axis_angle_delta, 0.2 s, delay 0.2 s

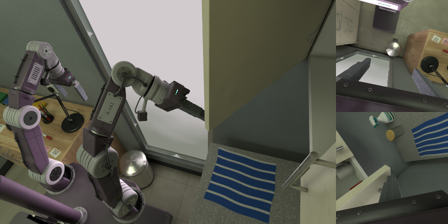R 305 -467 1518, 10 -78 -62, 24 62 -75, 0. L 389 187 1354, 0 0 -100, 0 100 0, 110. Camera -47 -559 2032, 52 32 -79, 34 -93 -15

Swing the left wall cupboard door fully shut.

right position: -5.2 -9.1 0.0; rotation: -0.47 0.09 -0.88 4.7
left position: 0.0 0.0 0.0; rotation: 0.77 -0.64 0.00 0.1
